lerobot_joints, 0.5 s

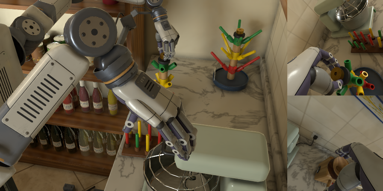R joints 102 22 -63 82 -116 102 -129, 618 -86 555, 0 0 -100, 100 0 0, 96, tips 15 -12 123, 21 106 124, 4 106 125, -13 107 122, -28 104 102. L joints 45 100 -56 83 132 -62 -66, 420 588 294, 1 0 -100, -77 64 0, 25, tips 14 -27 124, 24 -67 125, 6 -67 125, -11 -43 56, -22 -42 51. Torso joints 878. Base. Camera 740 -461 969, -28 72 -63, 93 36 -1
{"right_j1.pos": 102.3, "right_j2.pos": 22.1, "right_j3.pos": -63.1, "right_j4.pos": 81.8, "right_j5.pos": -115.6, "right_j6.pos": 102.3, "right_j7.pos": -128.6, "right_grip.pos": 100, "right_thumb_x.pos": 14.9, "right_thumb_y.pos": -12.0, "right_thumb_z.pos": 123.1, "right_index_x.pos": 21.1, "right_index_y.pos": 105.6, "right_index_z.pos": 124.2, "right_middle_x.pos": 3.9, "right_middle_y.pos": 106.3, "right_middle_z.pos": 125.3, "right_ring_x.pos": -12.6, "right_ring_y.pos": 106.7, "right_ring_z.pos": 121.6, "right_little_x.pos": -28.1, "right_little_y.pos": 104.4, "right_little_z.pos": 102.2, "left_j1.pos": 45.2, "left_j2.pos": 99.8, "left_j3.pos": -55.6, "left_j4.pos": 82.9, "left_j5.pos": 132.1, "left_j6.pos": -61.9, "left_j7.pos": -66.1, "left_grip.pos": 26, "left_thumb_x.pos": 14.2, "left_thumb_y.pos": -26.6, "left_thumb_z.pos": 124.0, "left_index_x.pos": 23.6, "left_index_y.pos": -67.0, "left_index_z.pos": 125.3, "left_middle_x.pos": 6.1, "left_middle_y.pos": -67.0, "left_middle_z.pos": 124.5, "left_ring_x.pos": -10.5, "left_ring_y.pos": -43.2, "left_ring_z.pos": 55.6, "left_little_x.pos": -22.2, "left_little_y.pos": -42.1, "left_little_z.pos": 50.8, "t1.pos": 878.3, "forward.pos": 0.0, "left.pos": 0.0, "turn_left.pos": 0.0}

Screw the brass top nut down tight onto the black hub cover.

{"right_j1.pos": 102.2, "right_j2.pos": 22.1, "right_j3.pos": -63.1, "right_j4.pos": 81.7, "right_j5.pos": -115.6, "right_j6.pos": 102.2, "right_j7.pos": -128.6, "right_grip.pos": 100, "right_thumb_x.pos": 14.9, "right_thumb_y.pos": -12.0, "right_thumb_z.pos": 123.1, "right_index_x.pos": 21.1, "right_index_y.pos": 105.6, "right_index_z.pos": 124.3, "right_middle_x.pos": 3.9, "right_middle_y.pos": 106.3, "right_middle_z.pos": 125.3, "right_ring_x.pos": -12.6, "right_ring_y.pos": 106.7, "right_ring_z.pos": 121.6, "right_little_x.pos": -28.1, "right_little_y.pos": 104.3, "right_little_z.pos": 102.2, "left_j1.pos": 47.7, "left_j2.pos": 90.8, "left_j3.pos": -50.1, "left_j4.pos": 72.2, "left_j5.pos": 127.7, "left_j6.pos": -81.8, "left_j7.pos": -82.5, "left_grip.pos": 11, "left_thumb_x.pos": 14.7, "left_thumb_y.pos": -37.6, "left_thumb_z.pos": 121.2, "left_index_x.pos": 22.9, "left_index_y.pos": -60.4, "left_index_z.pos": 123.4, "left_middle_x.pos": 6.2, "left_middle_y.pos": -63.0, "left_middle_z.pos": 123.4, "left_ring_x.pos": -10.3, "left_ring_y.pos": -42.9, "left_ring_z.pos": 55.7, "left_little_x.pos": -21.7, "left_little_y.pos": -41.9, "left_little_z.pos": 51.0, "t1.pos": 878.3, "forward.pos": 0.0, "left.pos": -0.1, "turn_left.pos": 0.0}
